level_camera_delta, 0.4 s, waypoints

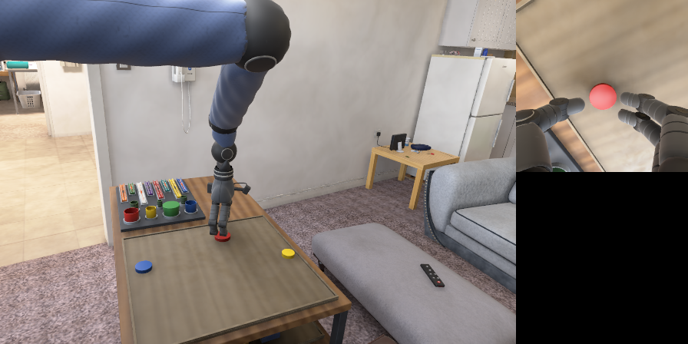R -88 571 977, -1 100 0, -11 -1 -99, 53, tips 0 -39 163, 15 37 165, -15 37 165. Base. Camera 616, 2 35 94, 100 -5 0

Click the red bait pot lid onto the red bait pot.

R502513499501500499501t500499500i500500500m500501500 B500500500
